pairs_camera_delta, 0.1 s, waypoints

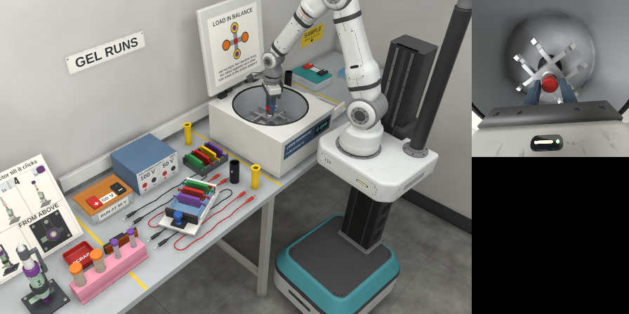R 141 -203 1755, 0 77 64, -23 -62 75, 38. Base. Camera 1117, 0 -78 -63

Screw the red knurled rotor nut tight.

position x=+0 y=+0 z=+0 rotation rx=+0.2 ry=-31.0 rz=-25.2 | base forward=+0 left=+0 turn_left=+0.0
